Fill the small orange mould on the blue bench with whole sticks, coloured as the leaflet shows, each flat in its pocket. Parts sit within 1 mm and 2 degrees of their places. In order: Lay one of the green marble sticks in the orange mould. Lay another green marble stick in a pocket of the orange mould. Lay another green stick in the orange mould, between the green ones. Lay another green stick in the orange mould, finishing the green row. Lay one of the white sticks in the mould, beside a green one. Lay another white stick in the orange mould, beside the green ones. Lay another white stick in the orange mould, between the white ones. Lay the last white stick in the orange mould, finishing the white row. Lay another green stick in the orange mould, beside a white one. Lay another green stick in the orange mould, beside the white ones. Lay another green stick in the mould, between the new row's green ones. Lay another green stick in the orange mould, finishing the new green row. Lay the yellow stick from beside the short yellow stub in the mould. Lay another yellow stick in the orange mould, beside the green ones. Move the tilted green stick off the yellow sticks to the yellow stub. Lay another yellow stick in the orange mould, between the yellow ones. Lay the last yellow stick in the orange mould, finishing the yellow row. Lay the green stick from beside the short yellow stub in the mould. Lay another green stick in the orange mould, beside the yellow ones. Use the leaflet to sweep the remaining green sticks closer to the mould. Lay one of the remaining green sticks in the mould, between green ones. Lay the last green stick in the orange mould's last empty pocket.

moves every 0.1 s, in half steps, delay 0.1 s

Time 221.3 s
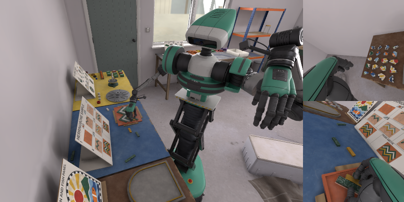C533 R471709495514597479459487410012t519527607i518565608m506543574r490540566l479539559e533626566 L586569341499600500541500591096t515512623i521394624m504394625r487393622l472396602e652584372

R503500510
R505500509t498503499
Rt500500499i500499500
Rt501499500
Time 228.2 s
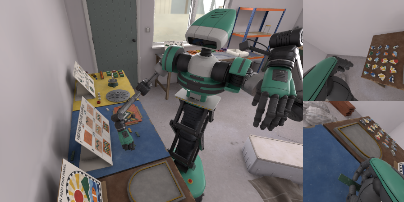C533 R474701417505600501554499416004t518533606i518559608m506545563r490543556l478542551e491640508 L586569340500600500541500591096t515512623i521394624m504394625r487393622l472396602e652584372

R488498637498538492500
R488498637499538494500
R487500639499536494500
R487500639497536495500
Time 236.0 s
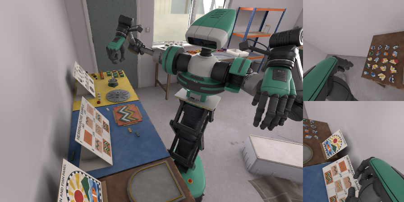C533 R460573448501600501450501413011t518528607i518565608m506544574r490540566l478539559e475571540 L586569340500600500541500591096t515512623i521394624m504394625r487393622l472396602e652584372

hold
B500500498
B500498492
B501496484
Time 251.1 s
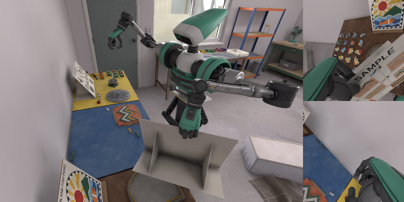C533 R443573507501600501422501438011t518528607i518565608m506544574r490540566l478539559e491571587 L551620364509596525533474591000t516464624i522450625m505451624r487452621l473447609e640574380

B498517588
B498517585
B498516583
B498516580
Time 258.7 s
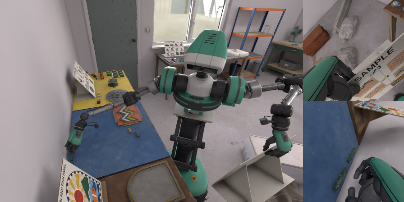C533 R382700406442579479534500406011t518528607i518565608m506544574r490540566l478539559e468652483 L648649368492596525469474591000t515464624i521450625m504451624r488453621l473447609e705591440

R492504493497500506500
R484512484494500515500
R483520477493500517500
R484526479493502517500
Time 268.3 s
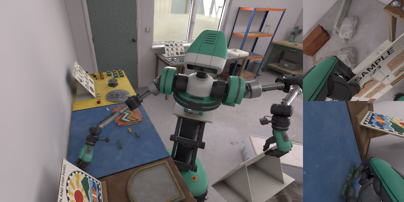C533 R406710385442578479534500406011t518529607i518565608m506544574r490540566l478539559e473659482 L648649368492596525469474591000t515464624i521450625m504451624r488453621l473447609e705592440

R566500525506500481500
R566500525507500480500
R568500524507500483500
R568498524505500488500
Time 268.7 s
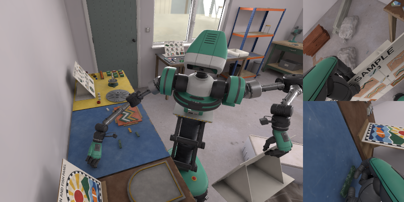C533 R420710391452586483534500406011t518529607i518565608m506544574r490540566l478539559e473659492 L648649368492596525469474591000t515464624i521450625m504451624r488453621l473447609e705592440

R569500526502500492500
R569500526
R568500524
R568498524e520508541
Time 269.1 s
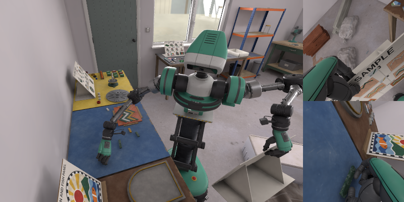C533 R435710396456588484534500406011t518529607i518565608m506544574r490540566l478539559e475658502 L648649368492596525469474591000t515464624i521450625m504451624r488453621l473447609e705592440

R568500524e524512539
R568500524e527512537
R561500524
R553500521
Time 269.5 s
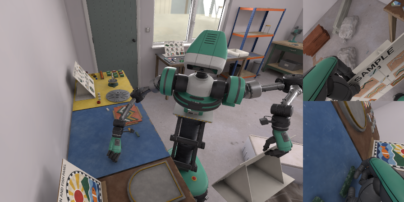C533 R449710401456588484534500406011t518529607i518565608m506544574r490540566l478539559e479660510 L648649368492596525469474591000t515464624i521450625m504451624r488453621l473447609e705592440

R543502515
R534500511
R523500508
R515500506
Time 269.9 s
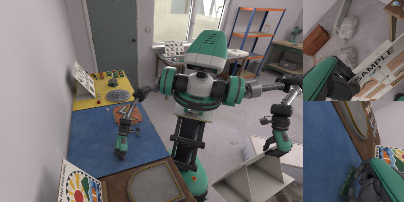C533 R458710404456588484534500406011t518529607i518565608m506544574r490540566l478539559e484662516 L648649368492596525469474591000t515464624i521450625m504451624r488453621l473447609e705592440

R503492501
R495486498
R494486497
R497494499
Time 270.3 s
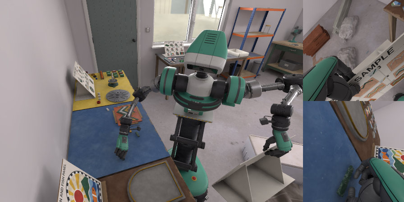C533 R458708404456588484534500406011t518529607i518565608m506544574r490540566l478539559e484661516 L648649368492596525469474591000t515464624i521450625m504451624r488453621l473447609e705592440

hold
hold
R498494501 L500494500
R497484499e492478502 L501482502e499484503
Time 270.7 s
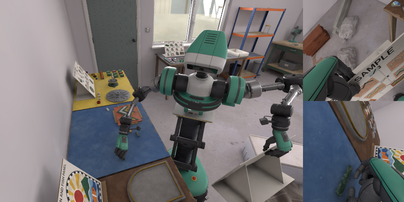C533 R457708404456589484534500406011t518529607i518565608m506544574r490540566l478539559e483661516 L648649368492596525469474591000t515464624i521450625m504451624r488453621l473447609e705592440

R499468498e488456502 L499466503498500501500e502468504
R500452500498500501500e486438503 L499452503e504458503
R501444502e486436503 L499444503e504460498
R501448502e488440502 L501446502e503462496
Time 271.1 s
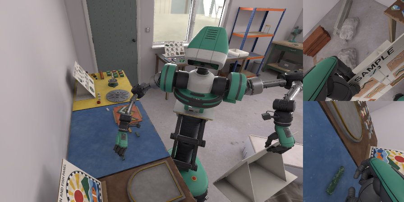C533 R457700404456588484534500406011t518529607i518565608m506544574r490540566l478539559e481654516 L648642368491597524469474592000t515464624i521450625m504451624r488453621l473447609e705586441

R500452500e489444501 L502448499e504464495
R500458500e493446499 L499454498e504464495
R500456500e493446499 L499454498e503462494
R498456501e493444499 L500456500e502462495
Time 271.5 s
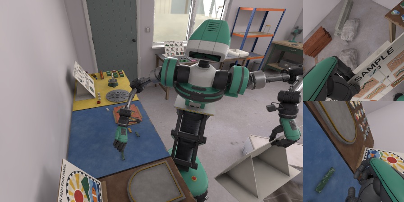C533 R457690404456588484534500406011t518529607i518565608m506544574r490540566l478539559e479642516 L648632368491597524469474592000t515464624i521450625m504451624r488453621l473447609e706579440

R501456502e491444500 L500454500e503462496
R501460502e493448499 L500458500e503464496
R500462500e493448499 L500460500e502464495
R500468500e494446497 L500466500e502462495
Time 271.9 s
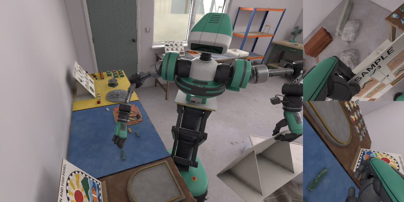C533 R457681404456588484534500406011t518529607i518565608m506544574r490540566l478539559e477630516 L648623368491597524469474592000t515464624i521450625m504451624r488453621l473447609e707571439

R500480500502500499500e492456498 L499478498e500468496
Re492476498
hold
R498500501
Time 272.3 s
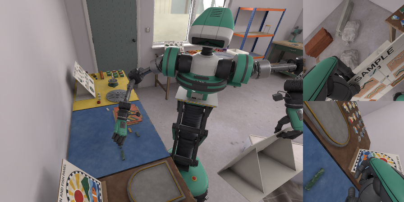C533 R457678404456589485534500406011t518529607i518565608m506544574r490540566l478539559e476622516 L648620368491597524469474592000t515464624i521450625m504451624r488453621l473447609e707565438

hold
hold
B500500499
B500499495
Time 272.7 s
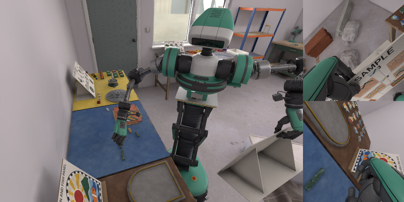C533 R457678404456589485534500406011t518529607i518565608m506544574r490540566l478539559e476622516 L648620368491597524469474592000t515464624i521450625m504451624r488453621l473447609e707565439

B500498488
R500500500 L498498501502500499500 B500498480
Lt500486496i499508497m500504498r501500500 B500497472
B501496465
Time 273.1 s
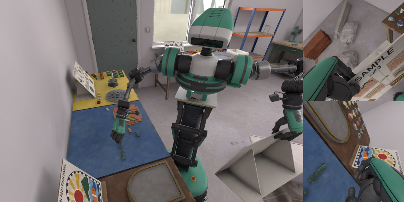C533 R453678411455589487529500404011t518529607i518565608m506544574r490540566l478539559e477622522 L641620365493596525474474593000t516464624i521450625m504451624r488453621l473447609e704566432

B501495459
L498496501t500487495i499509496r499499500 B501494452
B500493446
Lm500503498r500501499 B500492440
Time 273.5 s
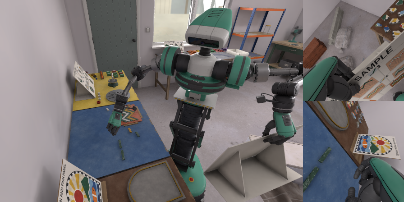C533 R443678430454589493516500401011t518529607i518565608m506544574r490540566l478539559e482622537 L624620359497596526487474596000t516463624i521449625m504451624r488452621l473447609e694566417

B500492435
B501491429
B501491425
Lr499500500 B501490421
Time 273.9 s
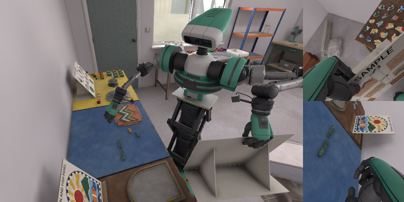C533 R434678456453589501498500400011t518529607i518565608m506544574r490540566l478539559e489622552 L600619356501596526503474596000t515463624i520449625m504451624r488452621l473447609e682566403

B500490418
B500490416
B501489414
B501489412
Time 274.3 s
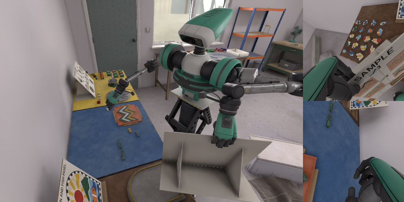C533 R429678499455589513472500404011t518529607i518565608m506544574r490540566l478539559e510622579 L563619358508596525529474592000t515463624i520450625m504451624r487452621l473447609e651566380

Lt500488496i500508497r501501500 B501489411
B500489411
B501489411
B500489412
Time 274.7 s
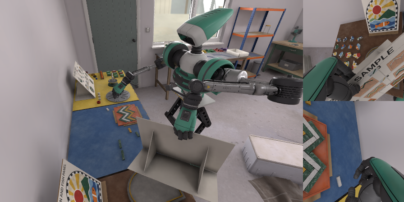C533 R434678534460589523451500413011t518529607i518565608m506544574r490540566l478539559e527622593 L533620367514596523548473583000t515463624i521449625m504451624r488452621l473447609e628566371

B500490414
B500490417
B501490420
B501490423
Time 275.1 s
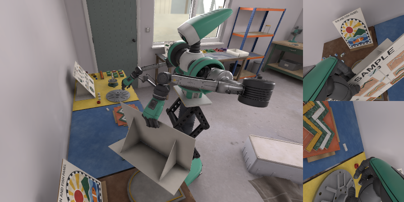C533 R449678571466589532432500427011t518529607i518565608m506544574r490540566l478539559e554622605 L504619385519596519567474569000t515463624i521450625m504451624r488452621l473447609e597566365

B501491427
B501492432
B501492437
B500493442
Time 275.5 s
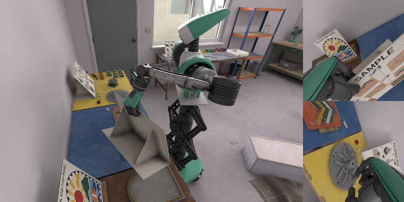C533 R467678598473589538418500442011t518529607i518565608m506544574r490540566l478539559e577622610 L483619405522596515580474554000t515463624i521450625m504451624r488452621l473447609e569566366

B500493448
Lr500502499 B500494455
B501495461
B501497468
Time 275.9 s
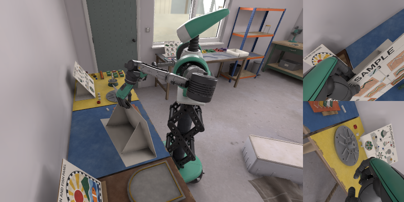C533 R485678617480589542410500456011t518529607i518565608m506544574r490540566l478539559e598622611 L471619423524596511587474541000t515463624i521450625m504451624r488452621l473447609e547566372

B500497475
B500498483
B500499491
hold
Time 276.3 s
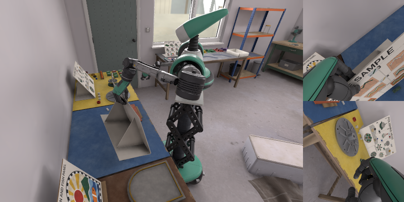C533 R492678622482589543408500461011t518529607i518565608m506544574r490540566l478539559e604622610 L467619429525596510589474536000t515463624i521450625m504451624r487452621l473447609e541566375

hold
hold
L485496506500502500500
L467492516500504500500
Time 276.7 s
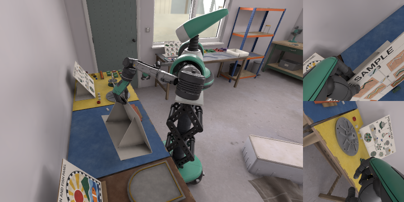C533 R492678622482589543408500461011t518529607i518565608m506544574r490540566l478539559e605622610 L467619429525596510590474536000t515463624i521449625m504451624r487453621l473447609e540566375

L448490522500506500500
L434490525500506500500e404642525
L426492527500506500500
L422492532499508503500
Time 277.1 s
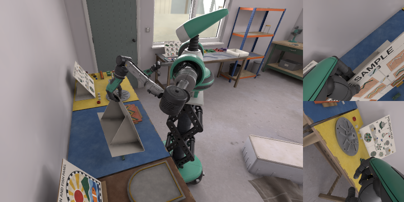C533 R492678622482589543408500461011t518529607i518565608m506544574r490540566l478539559e605622610 L456618433525596509591473532000t516463624i521449626m504451624r488453621l473447609e527584377

L421498527498510501500
L422502520498512501500
L421512509498512501500
L421522498499512503500
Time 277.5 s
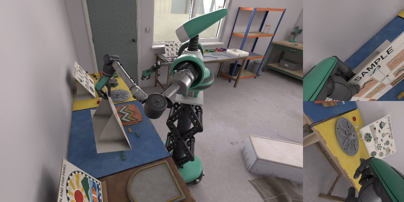C533 R492678622482589543408500461011t518529607i518565608m506544574r490540566l478539559e605622610 L439618438526596507593473526000t516463624i521449626m504451624r488453621l473447609e510601389

L424532487499512503500
L430540481499512503500
L441550480499510503500
L451558481499508503500
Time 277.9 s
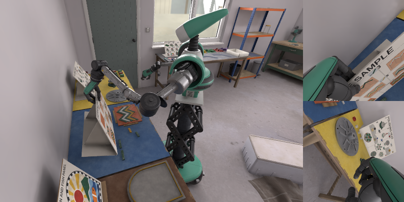C533 R492678622482589543408500461011t518529607i518565608m506544574r490540566l478539559e605622610 L424626435527596505595473518000t516463624i521449626m504451624r488453621l473447609e503604396

L467558486
L482554492499502503500
L494542497m501503499r501502499
L500528500
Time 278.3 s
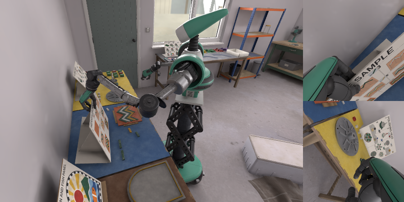C533 R492678622482589543408500461011t518529607i518565608m506544574r490540566l478539559e605622610 L418639433526596504595474515000t516463624i521449626m504451624r488453621l473447609e503608398

L502522499501500502500
L500522500
L489518497
L476512493
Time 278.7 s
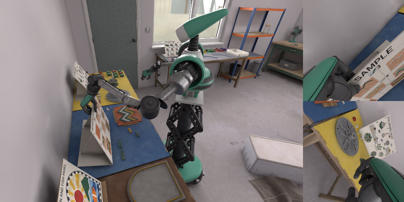C533 R492678622482589543408500461011t518529607i518565608m506544574r490540566l478539559e605622610 L418644433526597504595474515000t516463624i521449625m504451624r488453621l473447609e504609398

L462512489
L454514487
L452516488
L455518488
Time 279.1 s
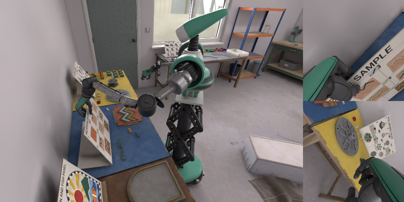C533 R492678622482589543408500461011t518529607i518565608m506544574r490540566l478539559e605622610 L410646431526596504595474515000t516463624i521449625m504451624r488453621l473447609e500609402

L460516490
L467514491
L478508494
L486506496
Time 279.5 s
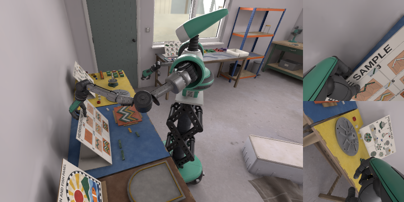C533 R492678622482589543408500461011t518529607i518565608m506544574r490540566l478539559e605622610 L402650428526596504595473515000t516463624i521449626m504451624r488452621l473447609e495608409

hold
L497500499
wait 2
Lt500490496i499507497m500503498r500503498
Lt500496499i499503499m500501499r500501499
Lt500501500i500499500m500499500r500499500
Lt500501500l500499500
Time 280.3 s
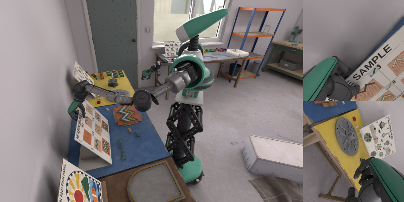C533 R492678622482589543408500461011t518529607i518565608m506544574r490540566l478539559e605622610 L401651428526597504595474515001t516465624i521448626m504450624r488451621l473447609e494608411

Lt500501500i500498500m500498500r500498500l500497500
Lt500502500i500498500m500498500r500497500l500496500
Lt500504500i500495500m500495500r500495500l500494500
Lt500510500i500488500m500488501r500487501l500491500
Lt500514500i500484500m500482501r500482501l499485500
